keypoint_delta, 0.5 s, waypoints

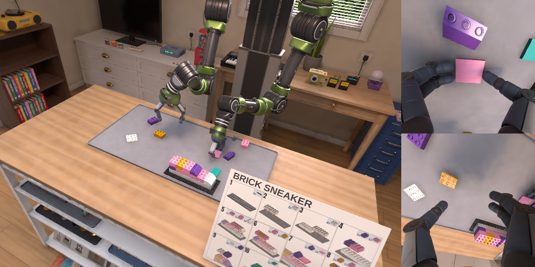R -85 672 956, 3 100 0, 100 -3 2, 77, tips 0 -48 146, 12 46 146, -12 46 146. L 130 792 875, -1 100 -3, -43 -3 -90, 47, tips 0 32 129, 12 -32 130, -12 -31 130. Base. Camera 1662, 5 61 79, 100 -8 0

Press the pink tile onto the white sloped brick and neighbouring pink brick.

R500500500t500500500i500500500m500500500 L500500500511502523489500476t500490499i500508499m500508499 B500500500
